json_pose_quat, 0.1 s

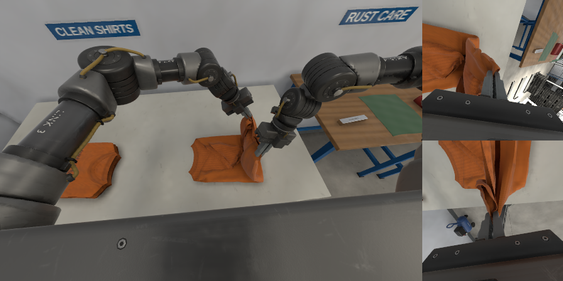R 347 -201 259, -20 30 -93, -1 -95 -31, 4. L 532 -199 257, -1 -61 -79, -1 -79 61, 3. Base. Head -5 58. Camera 119 -7 734, 53 -5 -85, -9 -100 0
{"right": {"position": [0.347, -0.201, 0.259], "rotation": [0.155, -0.983, -0.010, 0.098], "gripper": 0.004}, "left": {"position": [0.532, -0.199, 0.257], "rotation": [0.323, 0.946, -0.007, -0.001], "gripper": 0.003}, "base": [0.000, 0.000, 0.000], "head": [-0.088, 1.013]}

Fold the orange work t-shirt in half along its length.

{"right": {"position": [0.347, -0.176, 0.243], "rotation": [0.136, -0.987, -0.006, 0.083], "gripper": 0.002}, "left": {"position": [0.533, -0.175, 0.241], "rotation": [0.306, 0.952, -0.006, -0.003], "gripper": 0.002}}
